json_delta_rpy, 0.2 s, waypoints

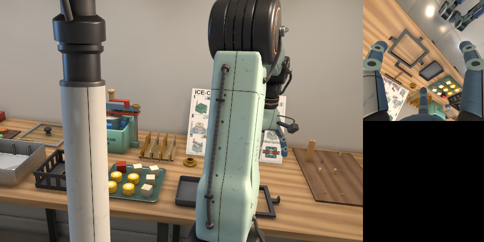R 334 -219 250, 0 0 -100, 0 100 0, 142, tips 0 -82 147, 71 41 147, -71 41 147. Base. Camera -409 162 679, 90 -18 -39, -17 -98 5

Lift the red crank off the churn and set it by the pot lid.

{"arm": {"position": {"x": 1.4, "y": -0.4, "z": 23.0}}}
